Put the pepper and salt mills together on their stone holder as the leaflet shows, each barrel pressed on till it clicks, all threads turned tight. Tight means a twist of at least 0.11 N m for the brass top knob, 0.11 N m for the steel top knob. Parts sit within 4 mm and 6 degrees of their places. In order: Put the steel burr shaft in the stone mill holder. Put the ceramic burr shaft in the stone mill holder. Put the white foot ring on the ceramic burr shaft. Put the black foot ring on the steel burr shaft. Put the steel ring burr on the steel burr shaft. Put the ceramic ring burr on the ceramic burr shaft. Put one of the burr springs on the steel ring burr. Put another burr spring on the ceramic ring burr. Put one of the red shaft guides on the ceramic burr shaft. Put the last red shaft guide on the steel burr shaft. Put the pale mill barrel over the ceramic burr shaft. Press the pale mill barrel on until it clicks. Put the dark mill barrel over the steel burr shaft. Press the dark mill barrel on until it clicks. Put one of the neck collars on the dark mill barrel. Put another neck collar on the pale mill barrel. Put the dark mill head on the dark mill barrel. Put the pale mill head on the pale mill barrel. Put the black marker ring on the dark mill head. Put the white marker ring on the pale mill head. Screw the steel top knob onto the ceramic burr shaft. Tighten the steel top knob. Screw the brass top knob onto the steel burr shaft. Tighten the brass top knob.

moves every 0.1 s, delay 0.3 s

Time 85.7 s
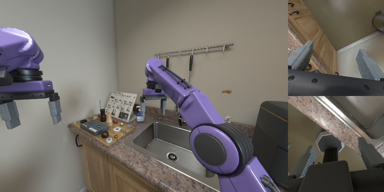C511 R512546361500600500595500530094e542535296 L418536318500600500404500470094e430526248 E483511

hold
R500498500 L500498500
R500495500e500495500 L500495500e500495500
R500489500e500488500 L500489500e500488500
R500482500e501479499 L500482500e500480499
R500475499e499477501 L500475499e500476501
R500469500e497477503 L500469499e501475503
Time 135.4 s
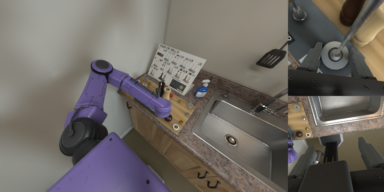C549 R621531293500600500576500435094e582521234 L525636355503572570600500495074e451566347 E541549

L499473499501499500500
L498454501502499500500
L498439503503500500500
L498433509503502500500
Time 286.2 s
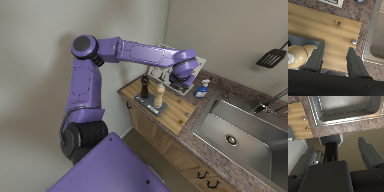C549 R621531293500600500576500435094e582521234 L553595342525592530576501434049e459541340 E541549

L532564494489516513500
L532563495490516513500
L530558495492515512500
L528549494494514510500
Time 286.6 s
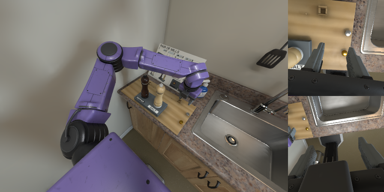C549 R621531293500600500576500435094e582521234 L565615338514598512563500422049e477549341 E541549

L519533495496510506500
L510517497
hold
hold
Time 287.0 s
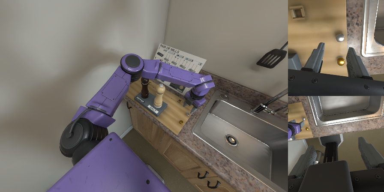C549 R621531293500600500576500435094e582521234 L575633336501600501549500413049e493559337 E541549

hold
hold
hold
L501510500
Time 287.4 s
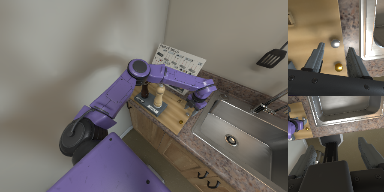C549 R621531293500600500576500435094e583521234 L576636336500600500546499411049e495560336 E541549

L500518501
L500525501
L500524501
L500520500
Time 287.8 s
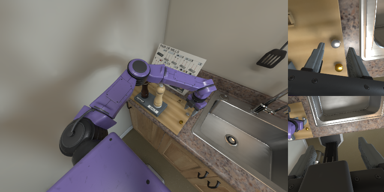C549 R621531293500600500576500435094e582521234 L576637336500600500546500411049e495561336 E541549

L500516500
hold
hold
L500501500
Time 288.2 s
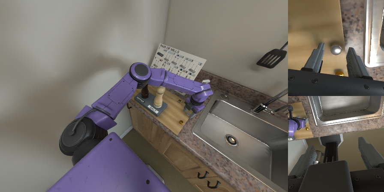C549 R621531293500600500576500435094e582521234 L576645336500600500546499411049e496565336 E541549

hold
hold
L500500500501500501460
L500500500501500501460
L500500500500500500469
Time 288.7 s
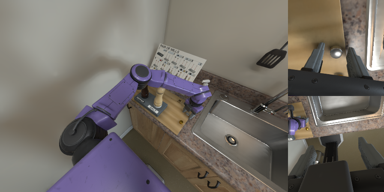C549 R621531293500600500576500435094e582521234 L576646336500600500546500411049e496566336 E541549

hold
L498491500500498500500
L494475501500496500500
L487457502500492500500
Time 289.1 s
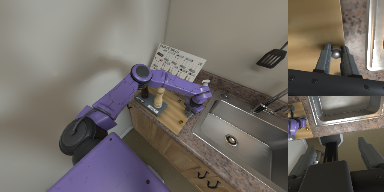C549 R621531293500600500576500435094e582521234 L576646337500600500546500411024e496566336 E541549

L479444504500488500500
L471439506500484500500
L465438507500481501500
L461440509500479501500
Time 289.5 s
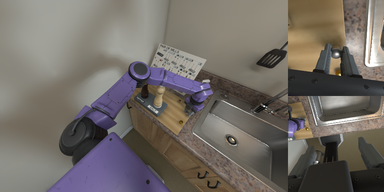C549 R621531293500600500576500435094e582521234 L574638337500600500551500414024e491559338 E541549

L459442510499478501500
L458443512499477501500
L456444513499477501500
L455444515500477501500
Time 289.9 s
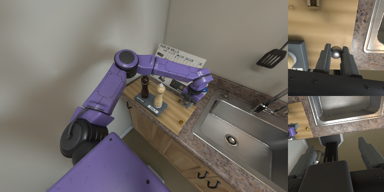C549 R621531293500600500576500435094e582521234 L563618339500600501568500426024e478548340 E541549

L454446516500477500500
L453448517500477500500
L450451518500477501500
L450463518500478501500
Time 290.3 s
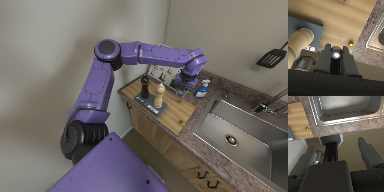C549 R621531293500600500576500435094e582521234 L549600344500600500584500446024e463541339 E541549

L454482516500481501500
L464498513499476501500
L478504508499464501500
L490503504500451501500
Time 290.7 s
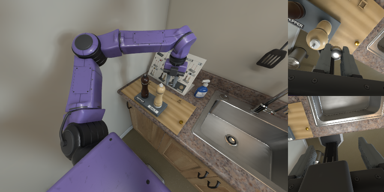C549 R621531293500600500576500435094e582521234 L533585350501600501595500469024e448538337 E541549

L498501501500443500500
L500500499500451500500
L500500499500469500500
L499500500500486500500
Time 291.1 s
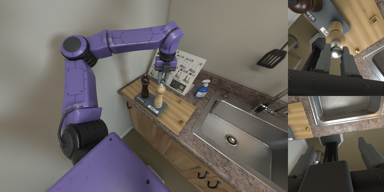C549 R621531293500600500576500435094e583521234 L526586352500600500599500511024e444540337 E541549

hold
L500500500
hold
hold
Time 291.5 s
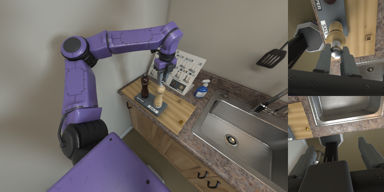C549 R621531293500600500576500435094e582521234 L526586352500600500589500545024e443540338 E541549

L500502500
L500505500
L500507500
L500507500
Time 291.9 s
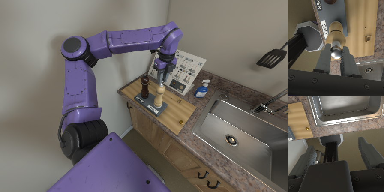C549 R621531293500600500576500435094e582521234 L526586352500600500589500545024e443540338 E541549

L500505500
hold
hold
hold
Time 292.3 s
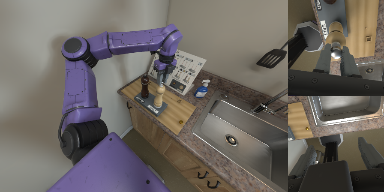C549 R621531293500600500576500435094e582521234 L526588352500600500589500545024e443541338 E541549

L500502500
L500504500
hold
hold
hold
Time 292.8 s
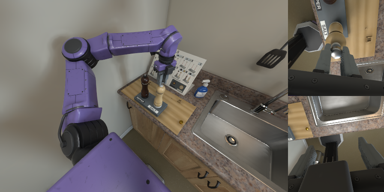C549 R621531293500600500576500435094e582521234 L526589352500600500589500545024e443541338 E541549

L500501500500522500500
L500501500500544500500
L500501500500563500500
L500501500500569500500
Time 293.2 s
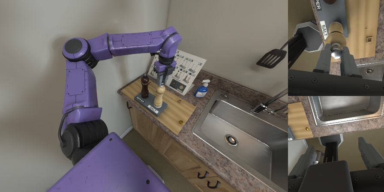C549 R621531293500600500576500435094e582521234 L526589352500600500590500544024e443541338 E541549

L500501500500571500500
L500501500500571500500
L500501500500571500500
L500501500500571500500
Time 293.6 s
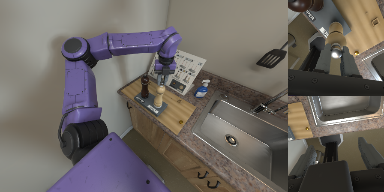C549 R621531293500600500576500435094e582521234 L526589352500600500598500479024e443540338 E541549

L500501500500571500500
L500501500500571500500
L500501500500570500500
L500501500500570500500
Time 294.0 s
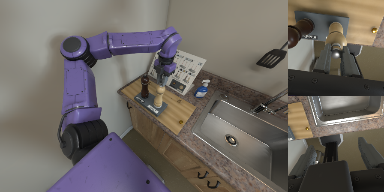C549 R621531293500600500576500435094e582521234 L526589352500600500553500415024e443539337 E541549

L500501500500571500500
L500501500500571500500
L500501500500571500500
L500501500500571501500
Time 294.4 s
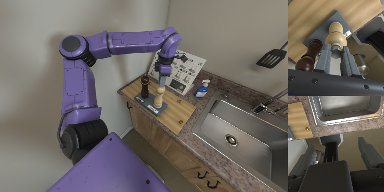C549 R621531293500600500576500435094e582521234 L526589352500600500476500403024e443538337 E541549

L500501500500571501500
L500501500500571500500
L500501500500570500500
L500501500500567500500
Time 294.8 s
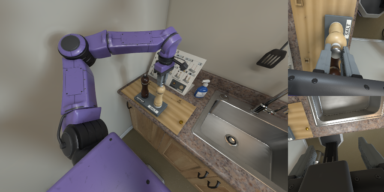C549 R621531293500600500576500435094e582521234 L526589352500600500413500450024e443538336 E541549

L500501500500548501500
L500501500500527501500
hold
hold
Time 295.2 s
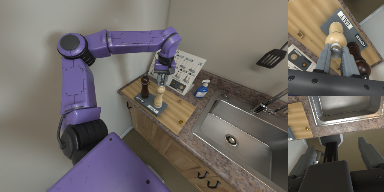C549 R621531293500600500576500435094e582521234 L526589352500600500403500526024e443537336 E541549

hold
hold
L500501500500499500510
hold
